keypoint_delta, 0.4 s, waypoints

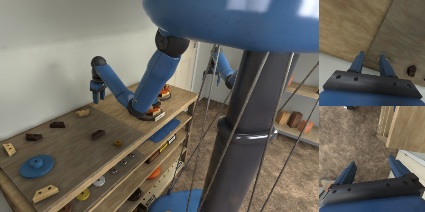R 405 513 1282, 0 100 0, -96 0 28, 94. L -322 519 955, -13 99 9, -38 3 -93, 45. Base. Camera 613, 3 49 87, 100 -5 0

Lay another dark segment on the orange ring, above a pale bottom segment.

R500500500 L401511402521500483504504488 B500500500
